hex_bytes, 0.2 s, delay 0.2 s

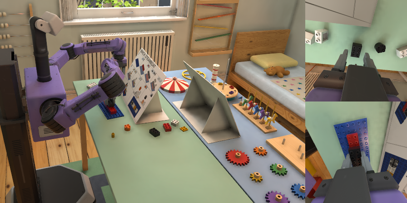R -184 839 1443, 0 100 0, 90 0 44, 31. L -169 840 1788, 0 100 0, -95 0 -31, 50. Base. Camera 889, 3 50 87, 100 -6 0

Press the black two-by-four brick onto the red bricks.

800802842800800800FFA800800800800800800769800800800
